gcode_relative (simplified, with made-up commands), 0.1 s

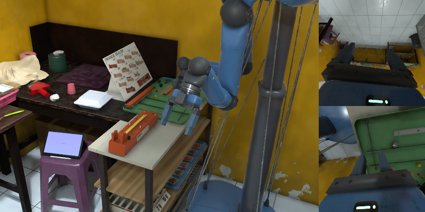R 331 -177 112, 0 -6 -100, 99 -14 0, 36. L 227 544 355, 23 52 -82, -91 41 0, 94. Base. Camera 44 1523 932, 21 -87 -45, -97 -25 2

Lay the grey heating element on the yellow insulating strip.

T1 G91 G1 X-0.6 Y-0.3 Z-1.9
